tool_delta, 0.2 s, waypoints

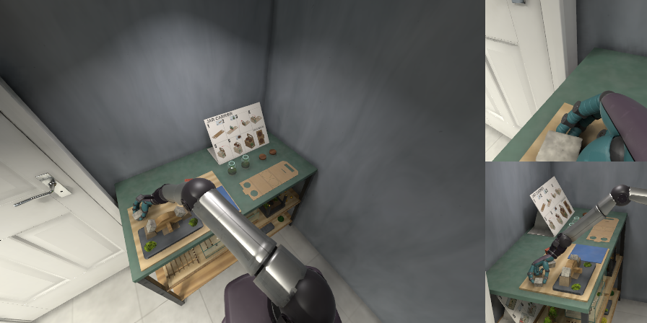R -511 804 435, -44 77 -46, -73 0 69, 39, tips 15 19 125, 24 72 126, 6 74 126, -10 40 66, -21 39 59. Camera 838, 0 71 71, 100 0 0

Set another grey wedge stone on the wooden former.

R511499486500500500484t500504500i500495500m500499499r500500499l500500500
